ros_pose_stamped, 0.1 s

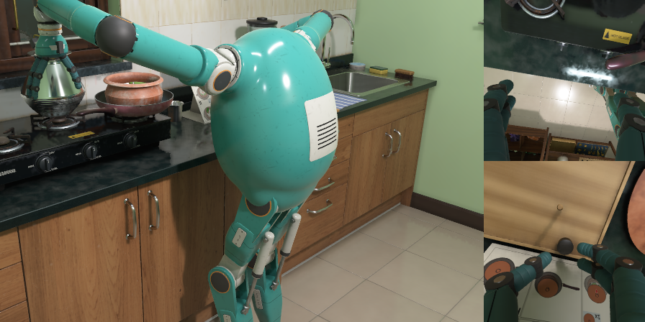R 378 -532 62, -1 1 -100, -18 98 1, 33, tips 0 -25 145, 12 25 146, -12 25 146. L 353 509 298, 0 0 -100, 0 -100 0, 126, tips 0 75 145, 12 -74 147, -12 -74 147. Base. Camera -912 1399 661, 54 -76 -36, -81 -59 3
right_pose: {position: {x: 0.3775, y: -0.5323, z: 0.0619}, orientation: {x: 0.090, y: -0.996, z: -0.003, w: 0.005}}
right_gripper: {position: 0.0329}
right_thumb: {thumb_x: 0.0000, thumb_y: -0.0255, thumb_z: 0.1452}
right_index: {index_x: 0.0115, index_y: 0.0246, index_z: 0.1464}
right_middle: {middle_x: -0.0115, middle_y: 0.0245, middle_z: 0.1464}
left_pose: {position: {x: 0.3529, y: 0.5085, z: 0.2982}, orientation: {x: 1.000, y: -0.001, z: 0.002, w: 0.001}}
left_gripper: {position: 0.1261}
left_thumb: {thumb_x: 0.0000, thumb_y: 0.0751, thumb_z: 0.1455}
left_index: {index_x: 0.0115, index_y: -0.0741, index_z: 0.1465}
left_middle: {middle_x: -0.0115, middle_y: -0.0741, middle_z: 0.1465}
base: {forward: 0.0000, left: 0.0000, turn_left: 0.000}

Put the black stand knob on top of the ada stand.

right_pose: {position: {x: 0.3770, y: -0.5315, z: 0.0544}, orientation: {x: 0.076, y: -0.997, z: -0.001, w: 0.002}}
right_gripper: {position: 0.0331}
right_thumb: {thumb_x: 0.0000, thumb_y: -0.0253, thumb_z: 0.1453}
right_index: {index_x: 0.0115, index_y: 0.0247, index_z: 0.1464}
right_middle: {middle_x: -0.0115, middle_y: 0.0238, middle_z: 0.1465}
left_pose: {position: {x: 0.3527, y: 0.5086, z: 0.2982}, orientation: {x: 1.000, y: -0.001, z: 0.002, w: 0.001}}
